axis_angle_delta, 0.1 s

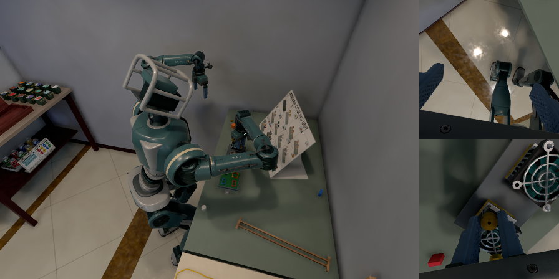R 432 -73 102, 0 0 -100, -100 -7 0, 22. L 385 288 280, 0 0 -100, 0 -100 0, 110. Base. Camera -155 -761 1011, 35 63 -69, 86 -51 -2

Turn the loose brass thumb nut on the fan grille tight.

right position: 0.1 -0.1 0.0; rotation: 0.00 0.00 1.00 14.5; gripper: 3.4
left position: 0.0 0.0 0.0
base: 0.0 0.0 0.0
